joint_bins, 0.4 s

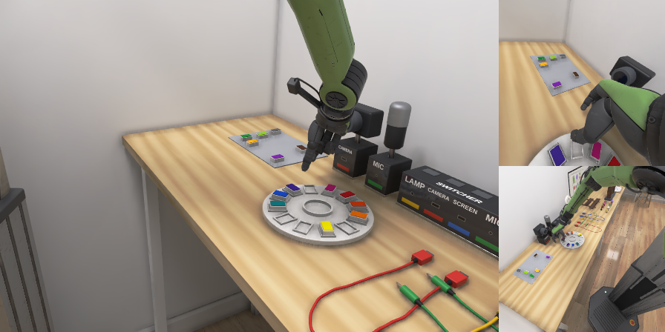R joints -52 65 61 26 96, 176 -610 914, 7 26 -96, 90 -44 -6, 29, tips 15 16 124, 15 77 126, 7 44 74, -10 41 66. Torso joints 898. Base. Camera -601 -437 1245, 91 -5 -41, -4 -100 3

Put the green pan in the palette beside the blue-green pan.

143 134 180 62 143 79 128 128 128 128 128 128 128 128 128 128 128 128 129 128 128 128
